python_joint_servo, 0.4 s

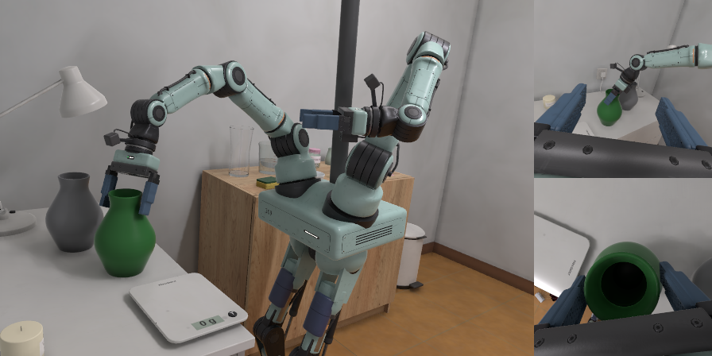R joints -20 48 -5 68 -11 44 163, 585 1 161, 33 25 -91, 59 -81 0, 94. L joints 27 -33 -16 147 78 69 49, 259 220 391, 81 -59 -3, -59 -81 1, 94. Torso joints 338. Camera 894 954 493, -58 -78 -24, -81 58 8
right.servo_j([-0.342, 0.840, -0.081, 1.179, -0.184, 0.761, 2.838])
right.gripper.move(0.094)
left.servo_j([0.468, -0.573, -0.288, 2.560, 1.365, 1.208, 0.858])
left.gripper.move(0.094)
torso.move(0.338)

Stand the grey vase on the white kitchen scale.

right.servo_j([-0.357, 0.762, -0.088, 1.190, -0.178, 0.827, 2.838])
left.servo_j([0.468, -0.574, -0.288, 2.560, 1.365, 1.208, 0.858])
